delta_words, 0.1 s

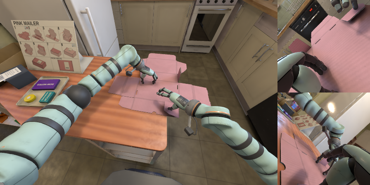R 107 413 270, -37 82 43, -54 -57 62, 77, tips 13 -2 105, 18 88 105, 4 88 105. L 40 448 430, 0 100 0, -100 0 2, 48, tips 14 -9 105, 18 -70 105, 3 -70 105. Base. Head 9 38. Camera 1263, -3 78 62, 100 4 0

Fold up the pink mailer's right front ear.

R left 7 up 8 near 34 cw 5 close 10t500505500i500495500m500495500 L left 2 down 8 tipaway 0 open 3t500501500i500500500m499496501 B500500500
